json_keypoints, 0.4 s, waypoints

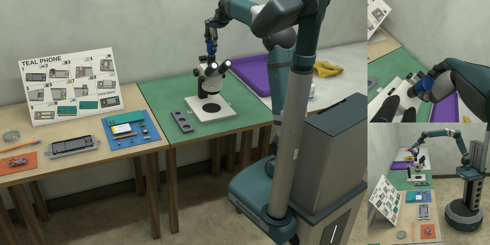R 649 -147 327, 1 0 -100, 96 -27 1, 36, tips 15 20 124, 21 72 125, 4 71 125. Base. Camera -525 818 947, 68 -47 -56, -58 -82 -2
{"arm": {"points": [647.1, -146.6, 447.1, 621.6, -139.0, 326.8, 675.6, -154.1, 327.5], "thumb": [15.5, 20.3, 124.4], "index": [21.4, 71.6, 125.4], "middle": [4.0, 71.0, 125.4]}, "base": [0.0, 0.0, 0.000]}

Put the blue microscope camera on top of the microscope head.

{"arm": {"points": [650.2, -147.8, 435.7, 631.7, -142.2, 315.4, 671.8, -153.5, 316.0], "thumb": [17.2, 38.7, 120.7], "index": [20.9, 60.0, 123.2], "middle": [4.6, 64.9, 124.0]}, "base": [-0.1, 0.0, 0.000]}
